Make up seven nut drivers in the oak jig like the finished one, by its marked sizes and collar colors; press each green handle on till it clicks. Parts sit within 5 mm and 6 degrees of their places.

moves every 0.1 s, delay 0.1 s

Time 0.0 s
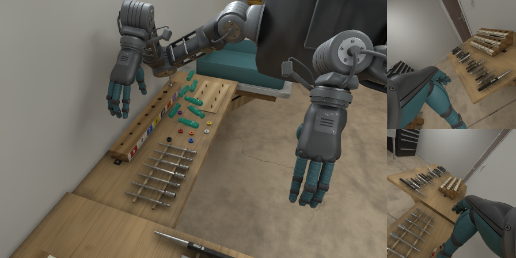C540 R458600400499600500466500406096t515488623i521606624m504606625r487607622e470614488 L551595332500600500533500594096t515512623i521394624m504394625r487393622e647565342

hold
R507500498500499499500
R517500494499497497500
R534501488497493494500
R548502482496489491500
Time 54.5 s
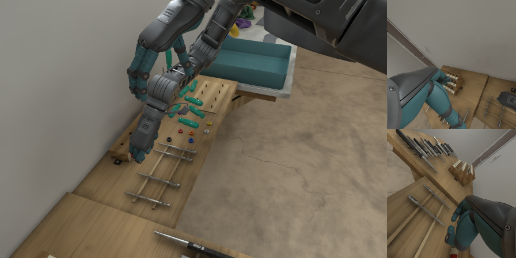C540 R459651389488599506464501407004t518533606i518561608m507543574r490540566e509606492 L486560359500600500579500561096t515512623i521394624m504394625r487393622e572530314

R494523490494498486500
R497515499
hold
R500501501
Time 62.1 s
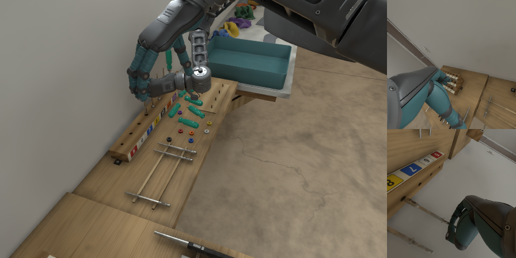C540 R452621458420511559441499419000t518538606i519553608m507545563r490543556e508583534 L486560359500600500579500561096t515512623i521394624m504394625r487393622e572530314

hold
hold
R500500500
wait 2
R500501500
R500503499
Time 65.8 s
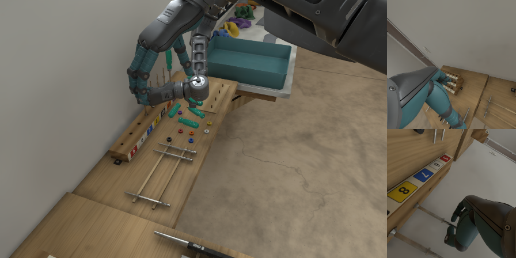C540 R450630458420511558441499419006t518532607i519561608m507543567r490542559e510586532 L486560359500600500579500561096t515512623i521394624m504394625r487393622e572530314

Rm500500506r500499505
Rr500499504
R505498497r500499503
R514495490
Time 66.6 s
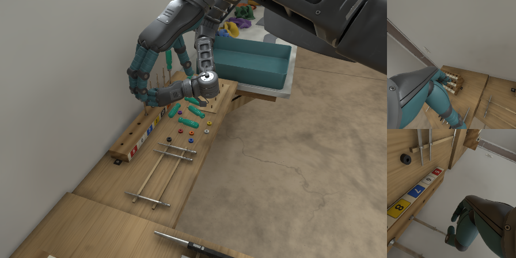C540 R462627446421531553444500417004t517533607i518561608m507543574r490540566e514591529 L486560359500600500579500561096t515512623i521394624m504394625r487393622e572530314

R521508464478492464500e495496502
R514516468478492462500e488489505
R508523471479492462500
R504529474480492461500
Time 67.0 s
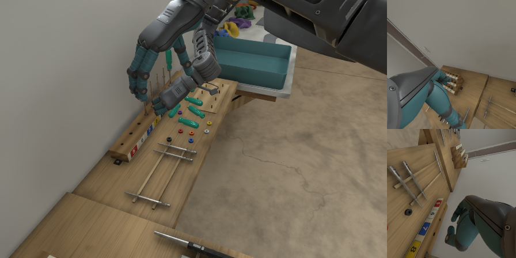C540 R470635432445578529454501411004t517533607i518561608m507543574r490540566e511588530 L486560359500600500579500561096t515512623i521394624m504394625r487393622e572530314

R499535478482492461500
R496541482483492462500
R494540487486494468500
R495534493490496478500
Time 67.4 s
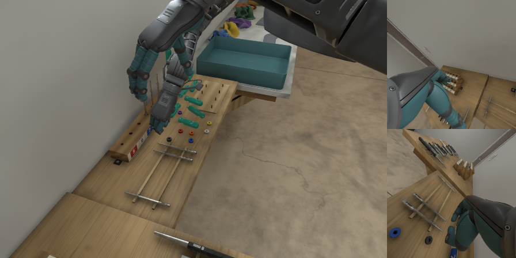C540 R471651423489599505464501407004t517533607i518561608m507543574r490540566e503583530 L486560359500600500579500561096t515512623i521394624m504394625r487393622e572530314

R496523498495498488500
R499513500
hold
hold
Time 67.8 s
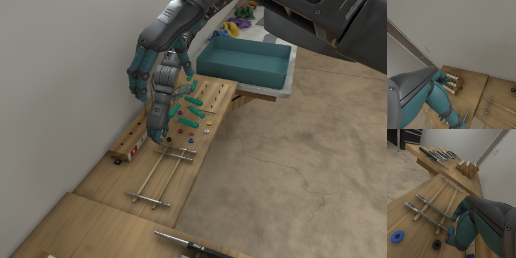C540 R471657422500600501466501406004t517533607i518561608m507543574r490540566e501583529 L486560359500600500579500561096t515512623i521394624m504394625r487393622e572530314

hold
R499504501
R499509501
R500515501
R500517500
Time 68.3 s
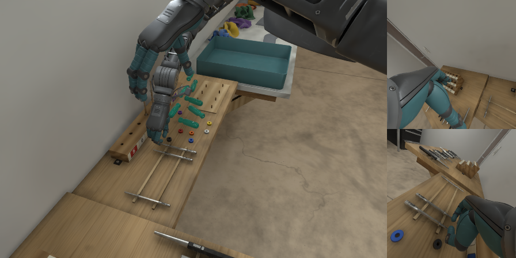C540 R471659423500600501466501406004t517533607i518561608m507543574r490540566e502584528 L486560359500600500579500561096t515512623i521394624m504394625r487393622e572530314

R500515500
R500511500
R500506500499500500500
hold
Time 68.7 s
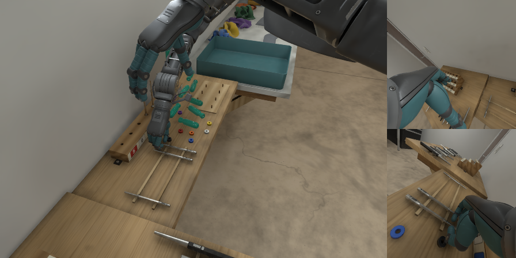C540 R471665423500600501466501406004t517533607i518561608m507543574r490540566e503586527 L486560359500600500579500561096t515512623i521394624m504394625r487393622e572530314

hold
hold
Rt500505500i500494500
hold
Ri501494500
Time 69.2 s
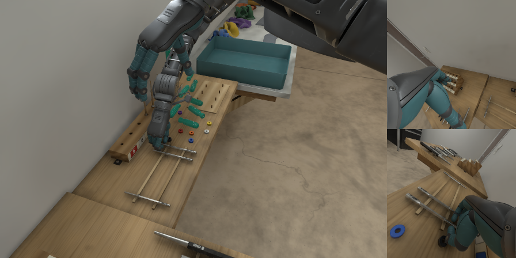C540 R471665423500600500466500406001t517535607i518559609m507543574r490540566e503586527 L486560359500600500579500561096t515512623i521394624m504394625r487393622e572530314

Ri501494499
hold
Rt500497499i500498499
Rt501501498i501498498m500500499r500500499
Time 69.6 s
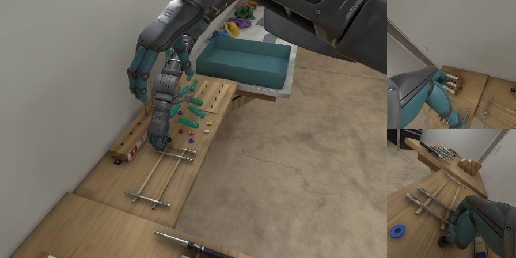C540 R471665422500600500466500406000t517537607i519553609m507543574r490540566e503586527 L486560359500600500579500561096t515512623i521394624m504394625r487393622e572530314

Rt501504496i501496496m500500497r500500497
Ri501496497
Rt500504498i500496498m500500497r500500497
Rm500500497r500500497
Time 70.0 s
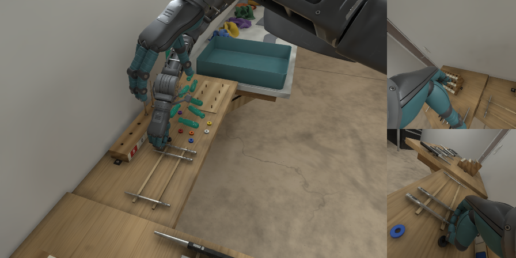C540 R471665423500600500466500406000t518536605i519553607m507543571r490540563e503586527 L486560359500600500579500561096t515512623i521394624m504394625r487393622e572530314

Rt501505498i501495498m500500497
Rt501506498m500500497r500500497
hold
R500498500501500502500i501495497m500500497r500501497
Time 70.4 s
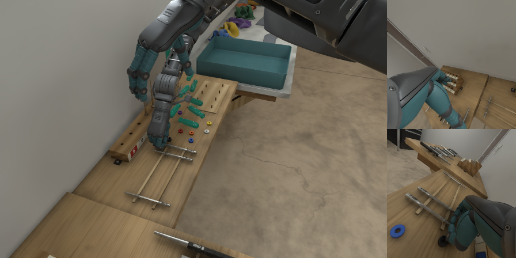C540 R471665423500600500466500406000t518537606i519552608m507543568r490540560e503586527 L486560359500600500579500561096t515512623i521394624m504394625r487393622e572530314

R501495500502500506500
R503488499505500512500m500500497r500501498
R506482498507500518500
R509475496509500524500m500501498r500501499
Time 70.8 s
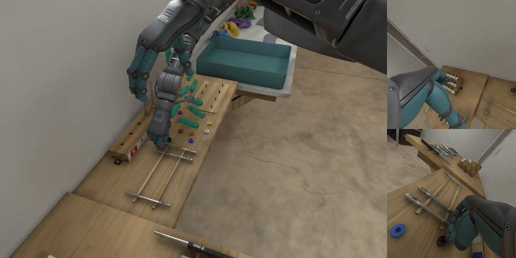C540 R471662423489599505466501406000t518537606i520553608m507543564r490542557e507589527 L486560359500600500579500561096t515512623i521394624m504394625r487393622e572530314

R512471495510500529500
R517468493511500532500
R521468492512500534500
R525470491513500534500
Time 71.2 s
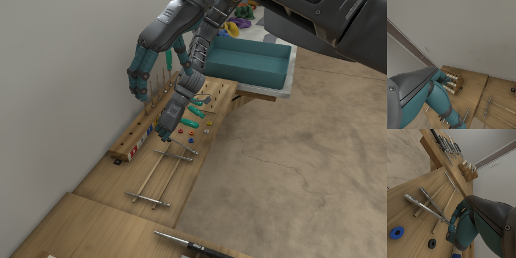C540 R475649421452586518466500406000t518537606i520553608m507544563r490542556e518597524 L486560359500600500579500561096t515512623i521394624m504394625r487393622e572530314

R528473490513500534500
R531477488512500534500
R533480488512500534500e521519474
R532480488512499531500
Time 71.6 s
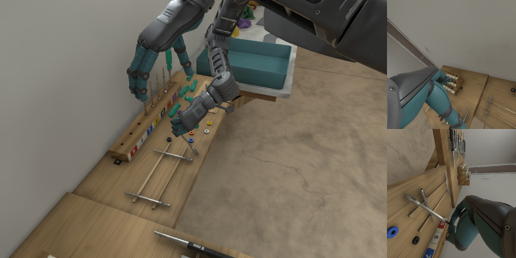C540 R485638417420552529465500406000t518537606i520553608m507544563r490542556e528605515 L486560359500600500579500561096t515512623i521394624m504394625r487393622e572530314

R528477489511499528500
R517471495508500522500
R504467502505500516500
R484469513503500509500
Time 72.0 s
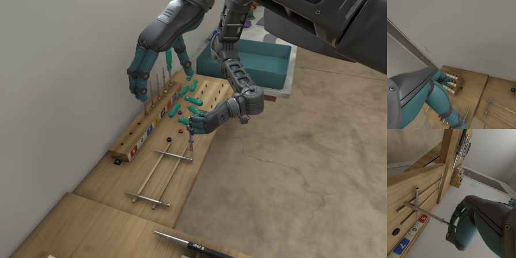C540 R495626414407517534466500406000t518537606i520553608m507544563r490542556e531608510 L486560359500600500579500561096t515512623i521394624m504394625r487393622e572530314

R469476523
R456486530
R449494533500500501500
R445500534e466468533
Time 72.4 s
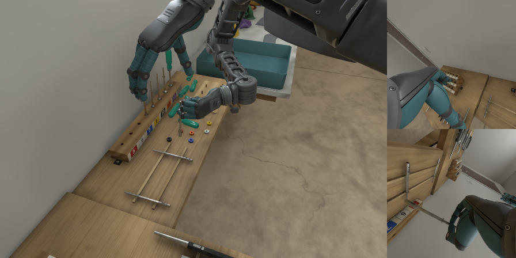C540 R482618423407511534466500406000t518537606i520553608m507544563r490542556e522601521 L486560359500600500579500561096t515512623i521394624m504394625r487393622e572530314

R444503534e467465530
R445504532e470466525
R449505529e476469520
R457505523e481474514
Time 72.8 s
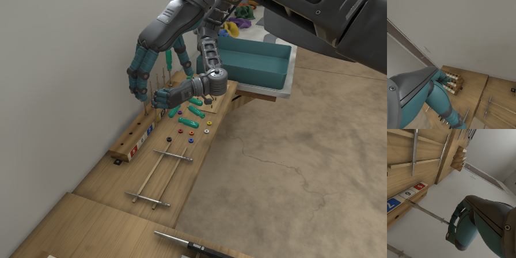C540 R459619437407510534466500406000t518537606i520553608m507544563r490542556e510587531 L486560359500600500579500561096t515512623i521394624m504394625r487393622e572530314

R465504517
R477503510
R487502506
R495501503
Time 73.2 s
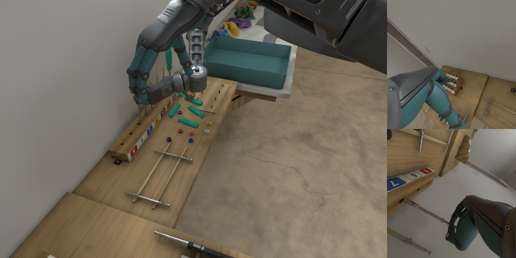C540 R447620443407511534466500406000t518537606i520553608m507544563r490542556e506581534 L486560359500600500579500561096t515512623i521394624m504394625r487393622e572530314

hold
hold
hold
R500501499
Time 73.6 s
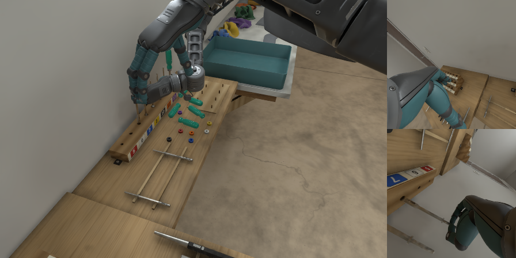C540 R446620444407511534466500406000t518537606i520553608m507544563r490542556e506581534 L486560359500600500579500561096t515512623i521394624m504394625r487393622e572530314

R501503499
R501505499
R501506499
R500506500
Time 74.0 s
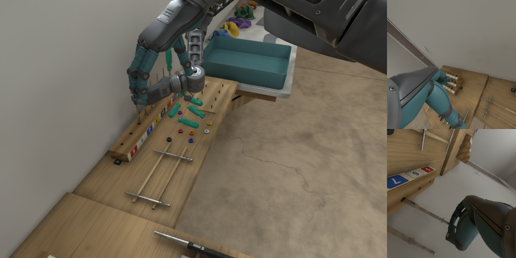C540 R446622443407511534466500406000t518537606i520553608m507544563r490542556e507582534 L486560359500600500579500561096t515512623i521394624m504394625r487393622e572530314

R500505500
R499506500
R498506500
R498506501
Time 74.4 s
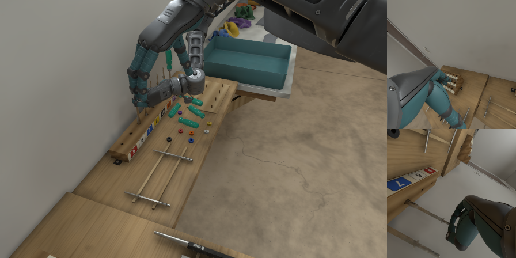C540 R446624443407511534466500406000t518537606i520553608m507544563r490542556e507583533 L486560359500600500579500561096t515512623i521394624m504394625r487393622e572530314

R498505501
R498505501
R498506500
R499506500
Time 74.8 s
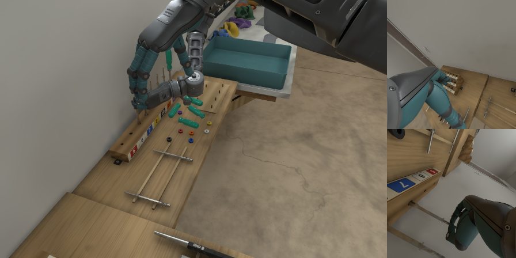C540 R445626443407511534466500406000t518537606i520553608m507544563r490542556e507584533 L486560359500600500579500561096t515512623i521394624m504394625r487393622e572530314

R500506500
R499506500
R499506500
R500505500
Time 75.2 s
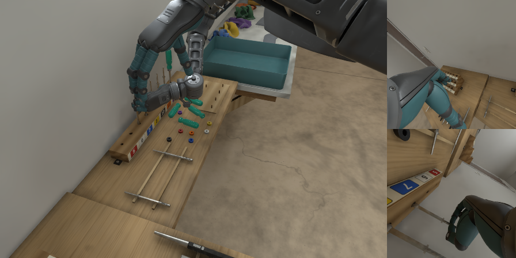C540 R445629443407510534466500406000t518537606i520553608m507544563r490542556e508585532 L486560359500600500579500561096t515512623i521394624m504394625r487393622e572530314

hold
R500501500
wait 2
Rt501503499i500497499
Rt501500500i500499500
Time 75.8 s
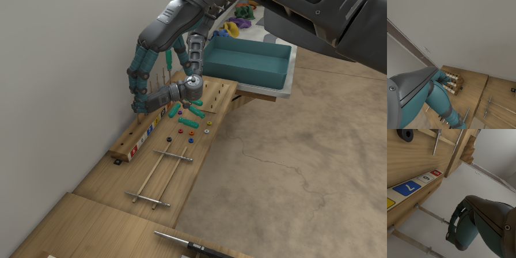C540 R445630443407511534466500406000t518537606i520553608m507544563r490542556e508585532 L486560359500600500579500561096t515512623i521394624m504394625r487393622e572530314

Rt500498500i500502500
Rt500495501i500504500
Rt499494500i499509499m500499503r500499502
Rt500497500i499507500m500500506r500499505
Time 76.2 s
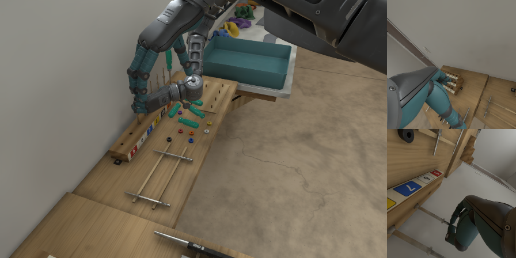C540 R445630443407511534466500406003t518533606i519557608m507544564r490542557e508585532 L486560359500600500579500561096t515512623i521394624m504394625r487393622e572530314

Rm500500506r500499505
Rt500501500i499501500m499500506r500499506
Rm499500505r500499505
Rm500500504r500499504
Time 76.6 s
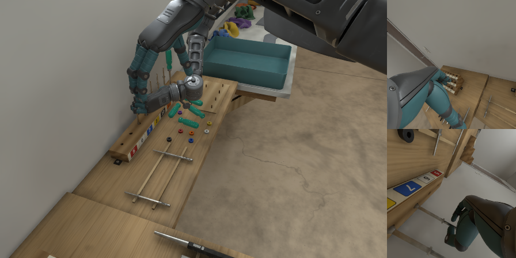C540 R445630443407511534466500406005t518533606i518561608m506543571r490541564e508585532 L486560359500600500579500561096t515512623i521394624m504394625r487393622e572530314

R505499497m500500502
R515497492m500500502
R527498483498501493500
R533502473494501482500
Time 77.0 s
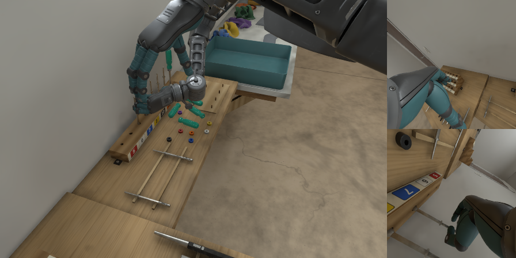C540 R450629440407513534466500406005t518533606i518561608m506543574r490540566e510588531 L486560359500600500579500561096t515512623i521394624m504394625r487393622e572530314

R531507468489501471500e504512489
R523511469487500464500e497507491
R516514473486500460500e492501493
R512517476485500459500e489499495
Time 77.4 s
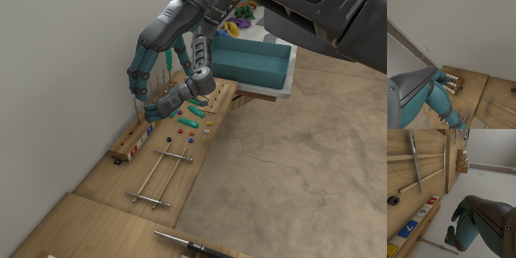C540 R461635428424558529465501406005t518533606i518561608m506543574r490540566e510592527 L486560359500600500579500561096t515512623i521394624m504394625r487393622e572530314

R509520477484500459500e486495495
R506523478485500459500
R505526479485500459500
R504530480486500461500
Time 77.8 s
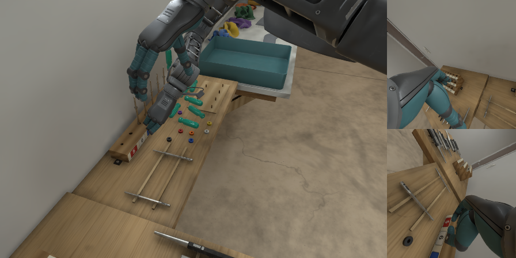C540 R465646418467594513465501406005t518533606i518561608m506543574r490540566e504590524 L486560359500600500579500561096t515512623i521394624m504394625r487393622e572530314

R502530485488501468500
R501526490492501479500
R501519495495501488500
R501509498498500495500
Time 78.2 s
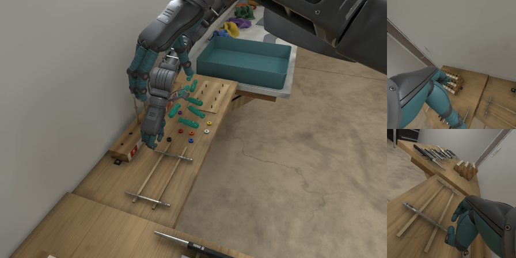C540 R467655414498600502465501406005t518533606i518561608m506543574r490540566e501590521 L486560359500600500579500561096t515512623i521394624m504394625r487393622e572530314

R500503500
hold
hold
hold
R500504501
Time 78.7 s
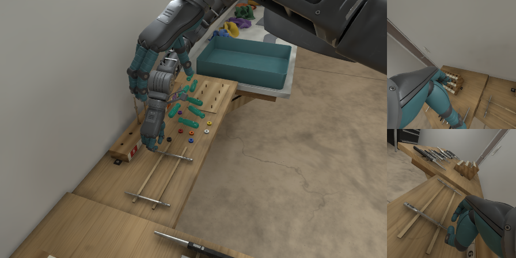C540 R467657413501600501465501406005t518533606i518561608m506543574r490540566e501590521 L486560359500600500579500561096t515512623i521394624m504394625r487393622e572530314

R500509501
R501515501500499500500
R501517500
R500515500
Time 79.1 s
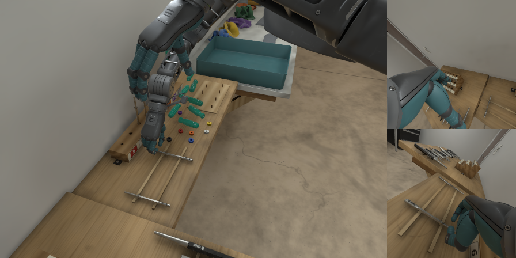C540 R467662414501600501466501406005t518533606i518561608m506543574r490540566e502591520 L486560359500600500579500561096t515512623i521394624m504394625r487393622e572530314

R500511500
hold
R500502500
hold
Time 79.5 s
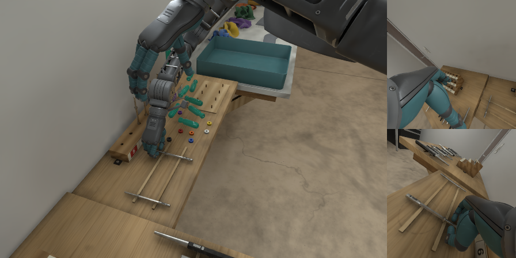C540 R467665414501600501466501406005t518533606i518561608m506543574r490540566e502592519 L486560359500600500579500561096t515512623i521394624m504394625r487393622e572530314

hold
hold
Rt500505500i501495500
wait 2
Ri500495500
Ri500495500
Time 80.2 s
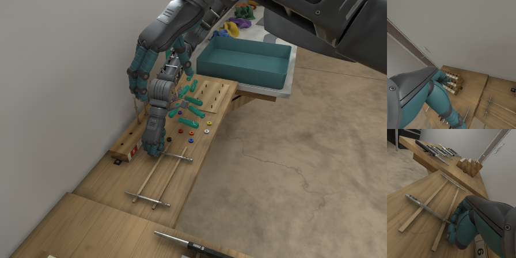C540 R467665414501600501466501406000t518537606i519557608m506543574r490540566e502592519 L486560359500600500579500561096t515512623i521394624m504394625r487393622e572530314

Rt500496500i500495500
Rt500499499i500499499
Rt500502498i500498498m500500498r500500499
Rt501506497i501496496m500500497r500500497
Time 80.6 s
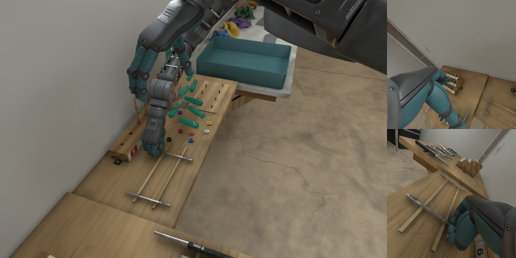C540 R467665414501600501466501406000t518535606i519553608m506543574r490540566e502592519 L486560359500600500579500561096t515512623i521394624m504394625r487393622e572530314

Rt501504498i501497498m500500497
Rt500504499m500500497r500500497
Ri501496499m500500497r500500497
Rt500505498i500495498m500500497
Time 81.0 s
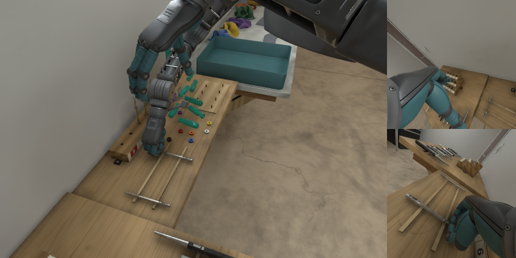C540 R467665414501600501466501406000t518537606i520553607m506544570r490540562e502592519 L486560359500600500579500561096t515512623i521394624m504394625r487393622e572530314

Rt500505498m500500497r500500497
Rt501506498i501494497m500500497r500501497
R500500500500500501500m500500497
R501498500501500503500t501506497m500500497r500501498
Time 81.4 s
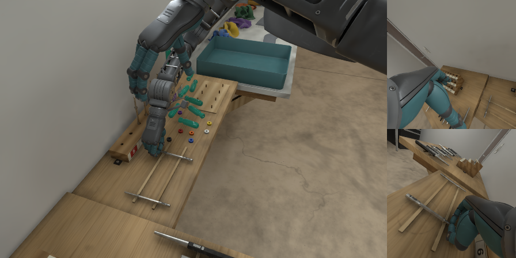C540 R467665414500600501466501406000t518537606i519553608m506544566r490541558e502592519 L486560359500600500579500561096t515512623i521394624m504394625r487393622e572530314

R502495499502500506500m500500497r500501498
R503489499504500511500
R505483498506500517500
R509476497509500524500m500501499r500501499
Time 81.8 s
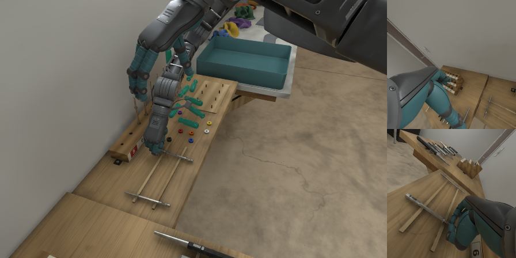C540 R468661413486599506466500406000t518537606i519553608m506544563r490542556e506594519 L486560359500600500579500561096t515512623i521394624m504394625r487393622e572530314

R513472495511500529500
R517468494512500532500
R520468492512500533500
R525470491512500534500
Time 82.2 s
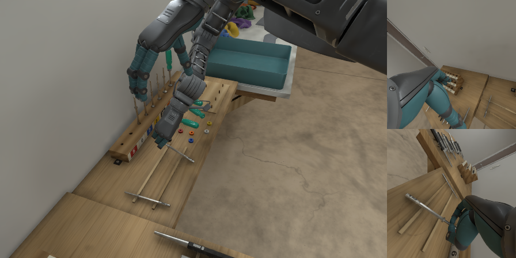C540 R472648412448583520465500406000t518537606i519553608m506545563r490543556e514601515 L486560359500600500579500561096t515512623i521394624m504394625r487393622e572530314

R528474490512500534500
R531478489512500534500
R532481488513500534500
R532479487512500532500
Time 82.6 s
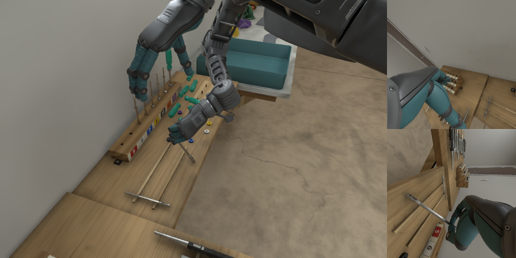C540 R483637408417547531465500406000t518537606i519553608m506545563r490543555e524608506 L486560359500600500579500561096t515512623i521394624m504394625r487393622e572530314

R529476489510500528500e510510476
R518471494508500522500e502505484
R504468500506500516500
R485469509503500509500
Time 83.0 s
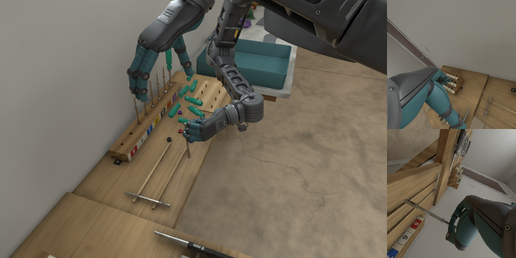C540 R491625405407515534465499406000t518537606i519553608m506545563r490543555e526611499 L486560359500600500579500561096t515512623i521394624m504394625r487393622e572530314

R469476517502500505500
R453485524
R445493528
R442499529e469475531
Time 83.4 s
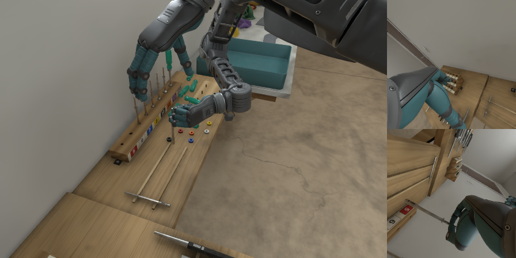C540 R475618414407510535465500406000t518537606i519553608m506545563r490543555e517605509 L486560359500600500579500561096t515512623i521394624m504394625r487393622e572530314

R443502528e470473529
R444504526
R447505524
R455505520
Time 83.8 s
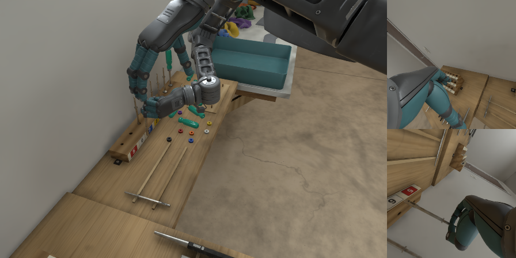C540 R453619425407510535465500406000t518537606i519553608m506545563r490543555e507595519 L486560359500600500579500561096t515512623i521394624m504394625r487393622e572530314

R464504516
R477503510
R487502506
R494501502
